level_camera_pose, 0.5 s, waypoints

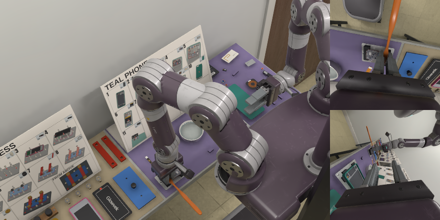R 238 1266 929, -77 1 -64, -1 -100 0, 40. L -46 1365 713, -1 100 1, -77 -1 -63, 12. Base. Camera 1401, -3 81 59, 100 4 0
R559817482423501436499400500040 L488841428499600501423499437012 B500500500

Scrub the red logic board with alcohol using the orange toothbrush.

L488842432499600501423500437000
